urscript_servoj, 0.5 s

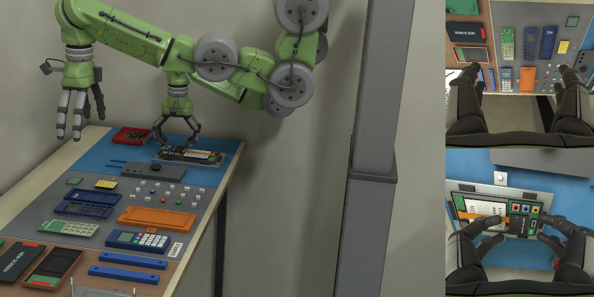R joints -5 -2 13 102 119 150 116, 440 -164 911, 0 0 -100, 99 14 0, 57, tips 18 -35 136, 18 38 138, -18 38 138, -18 -36 138. L joints 11 2 92 18 120 147 -160, 542 283 1110, 0 0 -100, 0 -100 0, 126, tips 18 74 147, 18 -74 147, -18 -74 147, -18 74 147. Torso joints 813. Base. Camera -27 1606 1616, 17 -92 -37, -98 -20 4
servoj([-0.0902, -0.0300, 0.2312, 1.7828, 2.0731, 2.6098, 2.0191]) # right
rq_move(140) # right
set_thumb([0.018, -0.035, 0.136]) # right
set_index([0.018, 0.038, 0.138]) # right
set_middle([-0.018, 0.038, 0.138]) # right
set_ring([-0.018, -0.036, 0.138]) # right
servoj([0.1840, 0.0427, 1.6062, 0.3125, 2.1004, 2.5707, -2.7951]) # left
rq_move(0) # left
set_thumb([0.018, 0.074, 0.147]) # left
set_index([0.018, -0.074, 0.147]) # left
set_middle([-0.018, -0.074, 0.147]) # left
set_ring([-0.018, 0.074, 0.147]) # left
set_torso([0.813])
set_base([0.000, 0.000, 0.0000])

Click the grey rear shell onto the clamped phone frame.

servoj([-0.2513, -0.0058, 0.3482, 1.6524, 2.0424, 2.6400, 1.4509]) # right
rq_move(76) # right
set_thumb([0.018, -0.052, 0.146]) # right
set_index([0.018, 0.052, 0.147]) # right
set_middle([-0.018, 0.052, 0.147]) # right
set_ring([-0.018, -0.052, 0.147]) # right
set_base([0.000, 0.000, -0.0001])
